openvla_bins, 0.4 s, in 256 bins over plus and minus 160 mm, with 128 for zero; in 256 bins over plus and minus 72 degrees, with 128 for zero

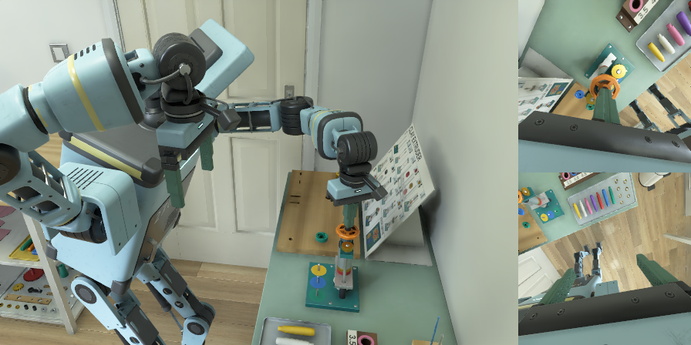R -113 14 745, 2 85 52, -30 50 -81, 110. L 223 122 1082, 2 85 52, -95 18 -26, 0. Base. Camera 904, -2 -85 -52

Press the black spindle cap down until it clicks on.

128 128 128 128 128 128 255 128 126 127 128 128 128 59 128 128 128
